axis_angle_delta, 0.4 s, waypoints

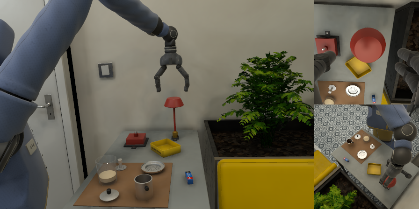R 797 154 1097, 1 2 -100, 87 -48 0, 117, tips 0 -70 176, 15 69 178, -15 69 178. Base. Camera 297 -928 1279, 35 91 -22, 93 -37 -6

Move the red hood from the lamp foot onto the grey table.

position: -6.6 1.4 -1.3; rotation: -0.01 0.03 -1.00 29.2; gripper: 10.4; thumb: 0.0 0.9 0.1; index: 0.0 -0.9 0.1; middle: 0.0 -0.9 0.1
base: 0.0 0.0 0.0
